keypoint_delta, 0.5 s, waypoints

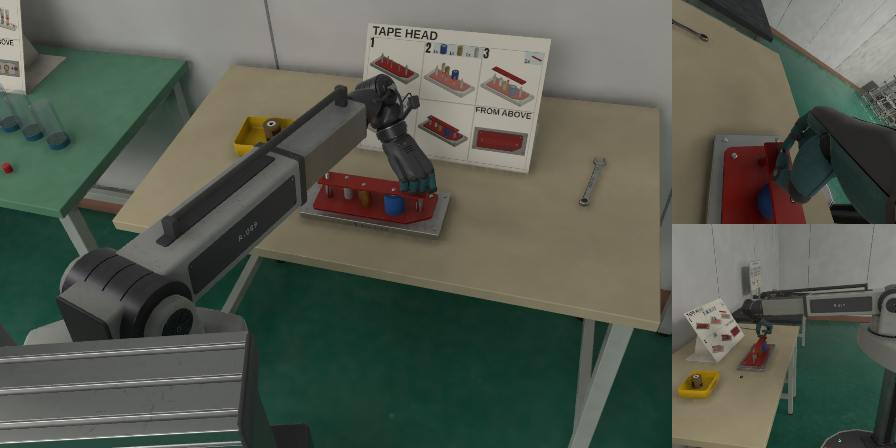R 81 976 1041, 0 100 1, 56 1 -83, 0, tips 17 37 104, 19 57 104, 7 33 71, -8 29 65, -17 31 58. Base. Camera 1058, -7 71 70, 100 10 0

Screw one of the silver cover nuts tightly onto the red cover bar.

R495502499525499513493501507t502510494i502490494m500500500r499500499l501500500
